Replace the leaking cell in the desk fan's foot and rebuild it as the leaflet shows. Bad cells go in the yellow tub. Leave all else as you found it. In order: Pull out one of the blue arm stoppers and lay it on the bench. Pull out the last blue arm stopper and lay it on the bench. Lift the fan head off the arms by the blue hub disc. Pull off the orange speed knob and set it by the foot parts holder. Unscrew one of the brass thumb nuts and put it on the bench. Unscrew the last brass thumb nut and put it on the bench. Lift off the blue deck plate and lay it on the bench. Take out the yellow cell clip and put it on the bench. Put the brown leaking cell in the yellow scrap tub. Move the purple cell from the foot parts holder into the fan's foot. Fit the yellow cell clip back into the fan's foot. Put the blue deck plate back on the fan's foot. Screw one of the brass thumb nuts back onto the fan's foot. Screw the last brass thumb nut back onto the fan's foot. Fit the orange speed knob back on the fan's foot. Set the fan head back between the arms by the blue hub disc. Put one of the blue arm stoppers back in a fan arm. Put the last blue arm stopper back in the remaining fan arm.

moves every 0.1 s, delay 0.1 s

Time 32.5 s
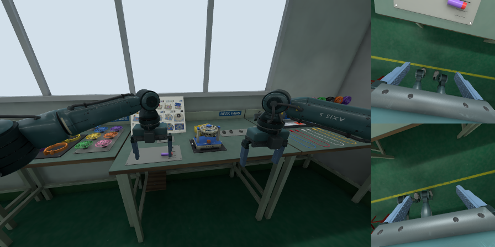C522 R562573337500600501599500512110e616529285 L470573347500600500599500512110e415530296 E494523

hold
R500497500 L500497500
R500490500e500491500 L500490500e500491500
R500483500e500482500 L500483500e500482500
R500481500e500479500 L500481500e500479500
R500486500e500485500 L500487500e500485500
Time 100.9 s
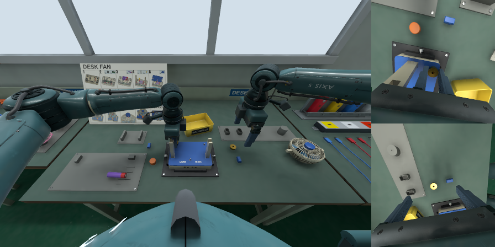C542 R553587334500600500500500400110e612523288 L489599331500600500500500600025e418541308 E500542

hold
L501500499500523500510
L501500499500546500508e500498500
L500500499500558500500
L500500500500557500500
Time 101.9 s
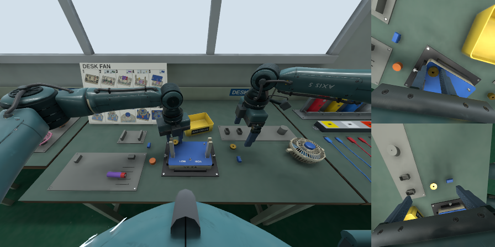C542 R553587334500600500500500400110e612523288 L489599331500600500597500523033e417539308 E500542

L500500500500557500500e500498500
L500500500500557500500
L500500500500558500500
L500501500500557500500e500500500
L500500500500557501500
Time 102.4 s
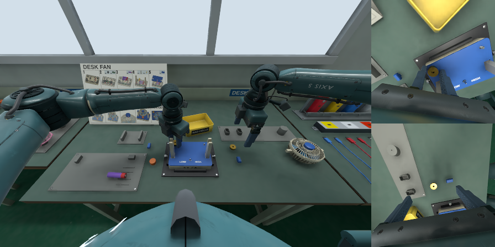C542 R553588334500600500500500400110e612523288 L489599331500600500569500428033e417540308 E500542

L500500500500557501500
L500500500500557500500e499497500
L500500500500557500500
L500500500500557500500
L500500500500558500500
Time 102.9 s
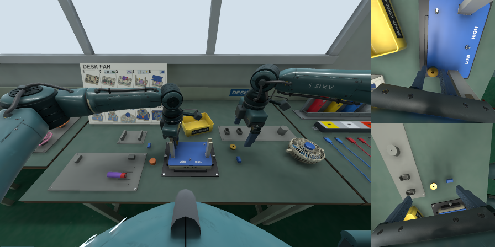C542 R553587334500600500500500400110e612523288 L489599331500600500473500404033e417539308 E500542

L500500500500557500500
L500500500500557500500e499496500
L500500500500557500500
L500500500500556500500
L500500500500557500500
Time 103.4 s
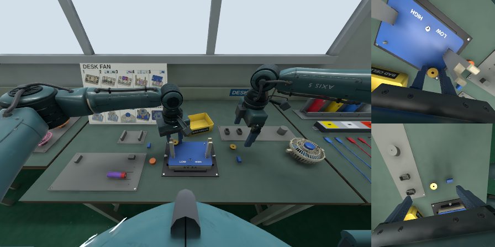C542 R553587334500600500500500400110e612523288 L489599331500600500403500475033e417539308 E500542

L500500500500557500500
L500500500500557500500e500499500
L500500500500557500500
L500500500500553500500
L500500500500534500500
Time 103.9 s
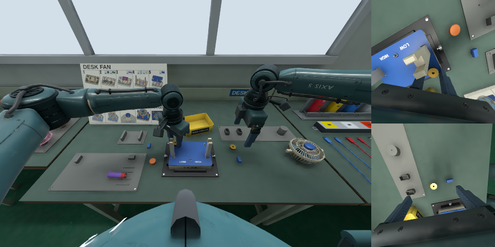C542 R553588334500600500500500400110e612523288 L489600331500600500429500570033e417540308 E500542

L500500500500513500500
hold
L500500500
L500500500500496500482
L500500500500477500500e499496500
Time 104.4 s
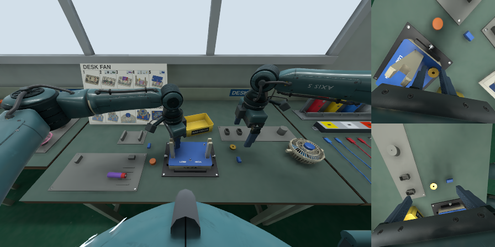C542 R553588334500600500500500400110e612523288 L489600331500600500453500589033e417540308 E500542

L500500500500456500500
L500500500500445500500
L500500500500443500500
L500500500500443500500e499498500
L500500500500443500500
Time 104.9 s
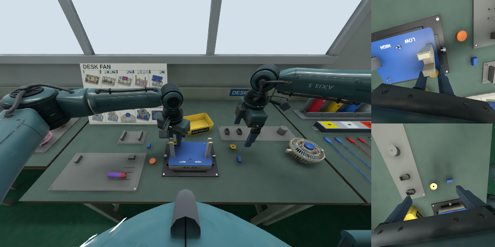C542 R553587334500600500500500400110e612523288 L489599331500600500406500535025e418540308 E500542

L500500500500443500500
L500500500500442500500
L500500500500442500500e499498500
L500500500500443500500
L499500500500443500500
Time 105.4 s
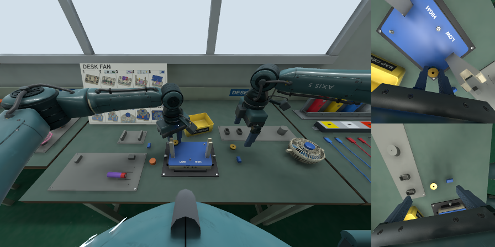C542 R553587334500600500500500400110e612523288 L489599331500600500423500437025e418539308 E500542

L499500500501443500500
L499500500501442500500e500500500
L499500499500443500500
L499500499500443500500
L499500499500443500500e500500500
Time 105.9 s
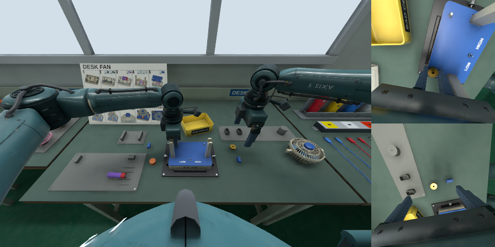C542 R553588334500600500500500400110e612523288 L489599331500600500515500401025e418540308 E500542

L499500499500443500500
L499500499500443500500e500499500
L499500499500443500500
L499500499500442500500
Re499500500 L500500499500442500500e500498500
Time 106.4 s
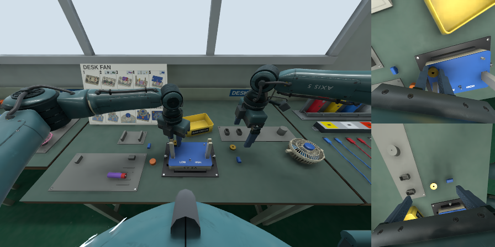C542 R553588334500600500500500400110e612523288 L489600331500600500593500462025e417541308 E500542

L500500499500443500500
L500500499500444500500
L500500499500443500500
L500500499500443500500e500499500
L500500499500443500500
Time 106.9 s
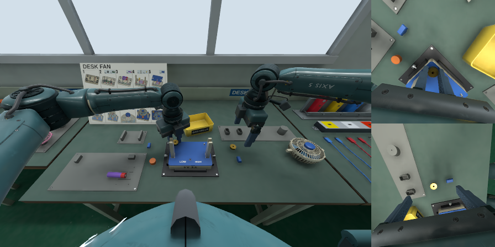C542 R553587334500600500500500400110e612523288 L489599332500600500579500561024e417540308 E500542

L500500499500442500500
L500500499500447500500e500501500
L500500499500466500500
L500500499500487500500
hold
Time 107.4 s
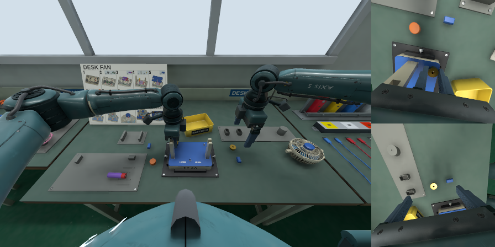C542 R553588334500600500500500400110e612523288 L489600331500600500501500600025e417541308 E500542

hold
L501500499500523500510
L501500499500547500508
L500500500500557500500e499496500
L499500501500557500500
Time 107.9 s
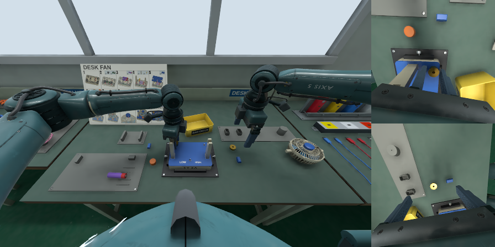C542 R553588334500600500500500400110e612523288 L489600331500600500530500595033e418541308 E500542

L500499501500557500500
L500499500500557500500
L500500500500557500500
L500500500500557500500e500499500
L500500500500557500500
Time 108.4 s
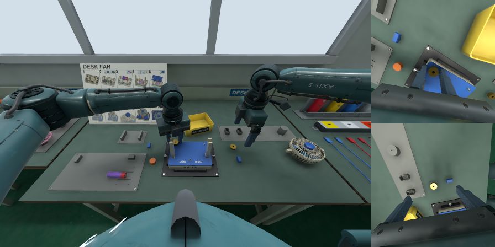C542 R553587334500600500500500400110e612523288 L489599331500600500597500523033e417540308 E500542

L500500500500557500500
L500501500500557501500e500499500
L500500500500557501500
L500500500500557500500
L500500500500557500500e499497500
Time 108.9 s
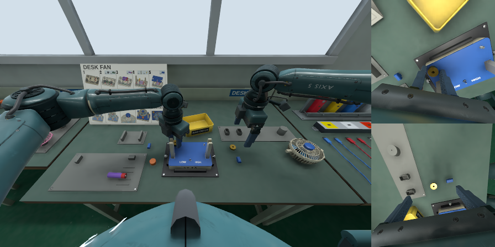C542 R553588334500600500500500400110e612523288 L489600331500600500569500428033e418540308 E500542

L500500500500557500500
L501500500500557500500
L500500500500557500500
L500500500500557501500
L500500500500557501500e501496501
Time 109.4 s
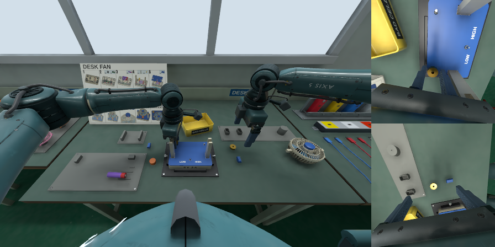C542 R553587334500600500500500400110e612523288 L489599331500600500473500404033e417540308 E500542

L500500500500557500500
L500500500500557500500
L500500500500557500500
L500500500500556500500
L500500500500557500500e500499500
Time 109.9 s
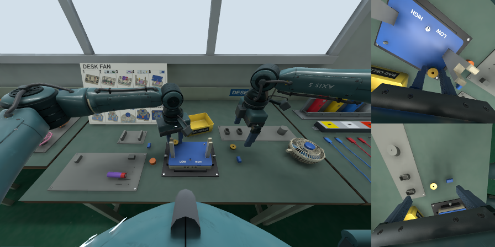C542 R553587334500600500500500400110e612523288 L489599331500600500403500475033e418539308 E500542

L500500500500557500500
L500500500500557500500
L500500500500557500500e499497500
L500500500500553500500
L500500500500534500500
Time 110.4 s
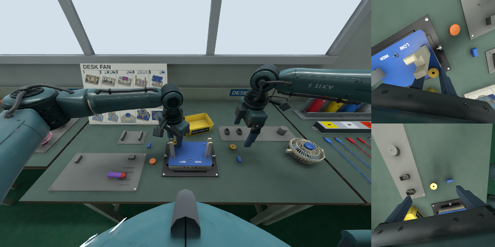C542 R553588334500600500500500400110e612523288 L489599331500600500429500571033e417539308 E500542

hold
hold
hold
L500500500500477500482
L500500500500454500500
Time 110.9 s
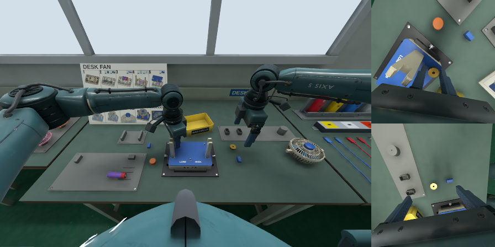C542 R553588334500600500500500400110e612523288 L489599331500600500453500588033e417539308 E500542

L500500500500444500500e499498500
L500500499500443500500
L500500500500442500500
L500500500500442500500
L500500500500443500500e499498500
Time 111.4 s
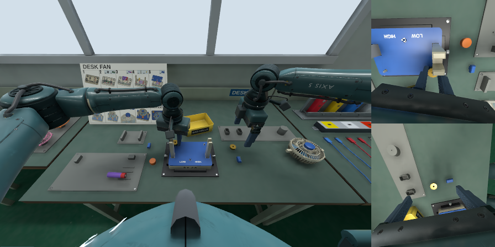C542 R553587334500600500500500400110e612523288 L489599331500600500401500514024e418539308 E500542

L500500500500443500500
L500500500500443500500
L500500500500443500500
L500500500500443500500e499498500
L500500499500443500500
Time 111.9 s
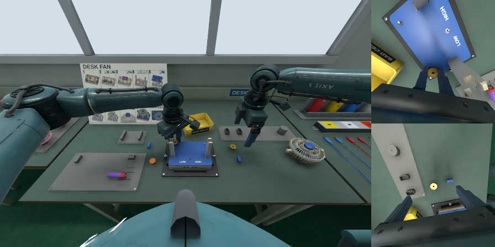C542 R553587334500600500500500400110e612523288 L489599331500600500437500422024e418540308 E500542

L499500499500443500500
L499500499501443500500
L499500499501443500500e500500500
L500500499500443500500
L500500499500443500500
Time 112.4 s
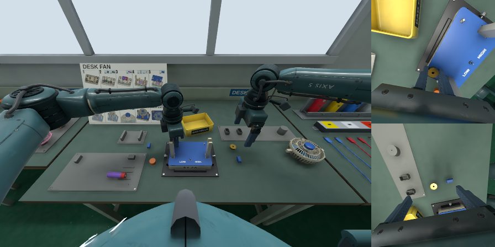C542 R553587334500600500500500400110e612523288 L489599331500600500535500406024e418540308 E500542

L500500499500443500500e499498500
L500500499500443500500
L500500499500443500500
L500500499500443500500
L500500499500444500500e500500500
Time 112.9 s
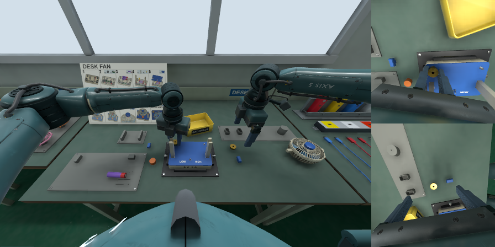C542 R553587334500600500500500400110e612523288 L489599331500600500599500483024e418539308 E500542

L500500499500443500500
L500500499500442500500
L500500499500443500500e499498500
L500500499500443500500
L500500499500444500500
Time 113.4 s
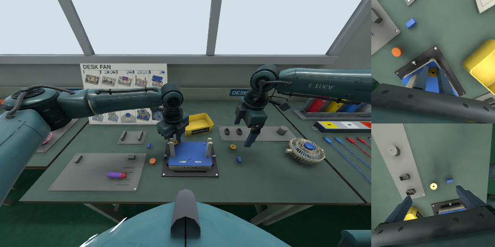C542 R553587334500600500500500400110e612523288 L489599331500600500564500577024e418540308 E500542

L500500499500447500500
L500500499500466500500
hold
L500500499500498500500
hold
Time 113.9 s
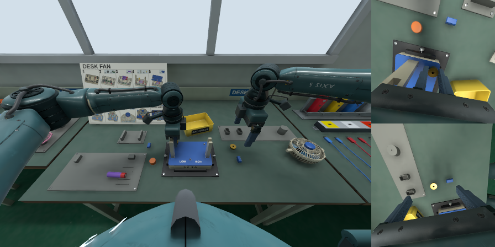C542 R553587334500600500500500400110e612522288 L489599331500600500499500600024e418540308 E500542

hold
L500500499500524500510e500497500
L500500499500547500509
L500500499500558500500
L500500500500558500500
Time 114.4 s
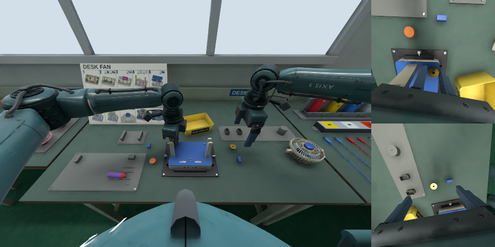C542 R553588334500600500500500400110e612523288 L489599331500600500529500596033e418540308 E500542

L500499501500556500500e500499500
L500500500500557500500
L500500500500557500500
L500500500500557500500e499497500
L500500501500557500500
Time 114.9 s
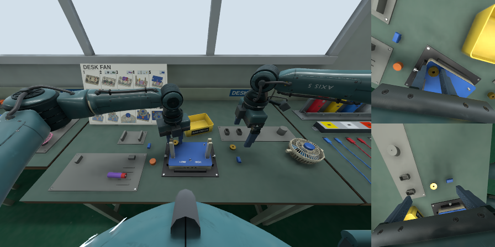C542 R553588334500600500500500400110e612523288 L489599331500600500597500522033e417541308 E500542

L500500500500557500500
L500500500500557500500
L500500500500557500500e500499500
L500500500500557501500
L500500500500557501500
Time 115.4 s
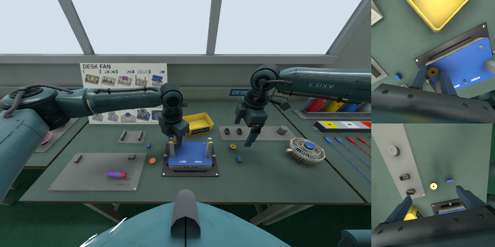C542 R553587334500600500500500400110e612523288 L489599331500600500569500428033e417540308 E500542

L500500500500557500500e500500500
L500500500500557500500
L500500500500557500500
L500500500500558500500e501497501
L500500500500557500500
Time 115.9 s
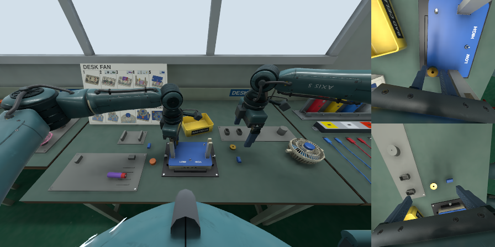C542 R553588334500600500500500400110e612523288 L489599331500600500473500404033e417540308 E500542

L500500500500557500500
L500500500500556500500
L500500500500557500500
L500500500500557500500e501496501
L500500500500557500500
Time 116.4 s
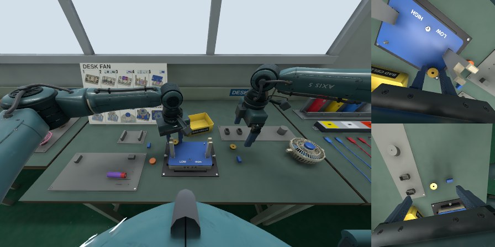C542 R553587334500600500500500400110e612523288 L489599331500600500403500475033e417540308 E500542

L500499501500557500500
L500500500500557500500
L500500500500557500500
L500500500500553500500e499497500
L500500500500533500500
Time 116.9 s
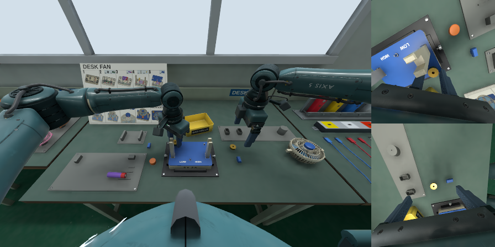C542 R553587334500600500500500400110e612523288 L489599331500600500429500571033e418540308 E500542

L500500500500513500500
hold
hold
L500500500500476500482
L500500500500453500500
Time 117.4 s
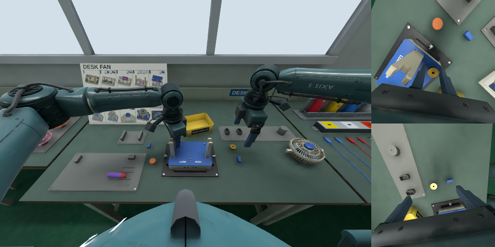C542 R553588334500600500500500400110e612523288 L489599331500600500454500589033e418539308 E500542

L500500500500444500500
L500500500500443500500e499498500
L500500500500443500500
L500500500500444500500
L500500500500444500500
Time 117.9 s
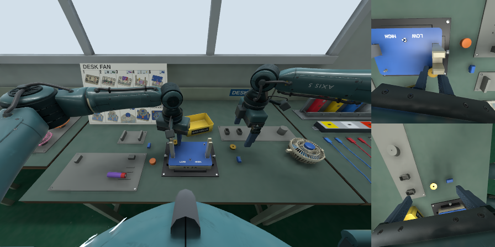C542 R553587334500600500500500400110e612523288 L489599331500600500401500514024e417539308 E500542

L500500500500442500500e499498500
L500500500500443500500
L500500500500443500500
L500500500500443500500
L499500500500443500500e500500500
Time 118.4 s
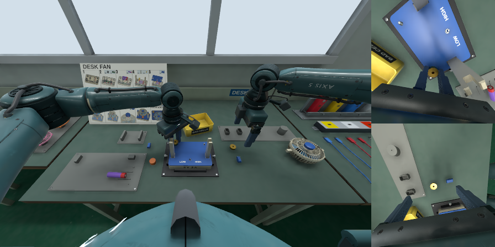C542 R553587334500600500500500400110e612523288 L489599331500600500437500422024e417539308 E500542

L499500500500442500500
L499500499500443500500
L499500499500443500500e499497500
L499500499500442500500
L499500499500442501500
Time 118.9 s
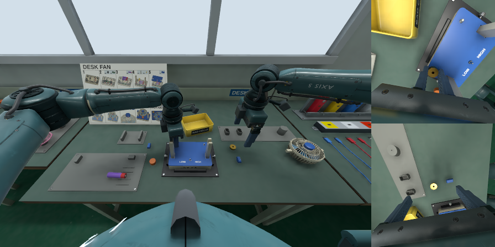C542 R553588334500600500500500400110e612523288 L489599331501600500535500406024e417539308 E500542

L499500499499443500500
L499500499499444500500e499498500
L500500499500443500500
L500500499500442500500
L500500499499443500500
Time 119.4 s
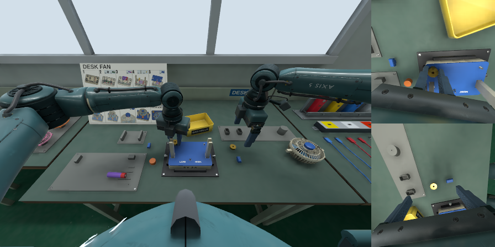C542 R553587334500600500500500400110e612523288 L489599332500600500599500483024e417539308 E500542

L500500499499443500500
L500500499500443500500e500500500
L500500499500443500500
L500500499500443500500e500499500
L500500499500443500500
